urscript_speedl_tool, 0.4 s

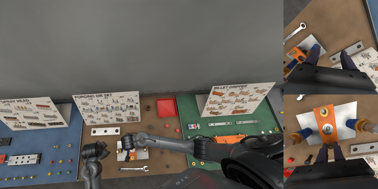R -68 892 5, 0 100 0, -100 0 -7, 22. L -235 849 -35, 0 100 0, -75 0 66, 66. Base. Head -29 69. Camera 996, 0 93 36, 100 0 0

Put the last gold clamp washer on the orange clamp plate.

speedl(in_tool([0.000, 0.000, 0.047, 0.00, 0.00, 0.00]), a=5) # right
rq_move(255) # right
speedl(in_tool([0.000, 0.000, 0.000, 0.00, 0.00, 0.00]), a=5) # left
rq_move(77) # left
set_base([0.000, 0.000, 0.000])
set_head([0.00, 0.00])
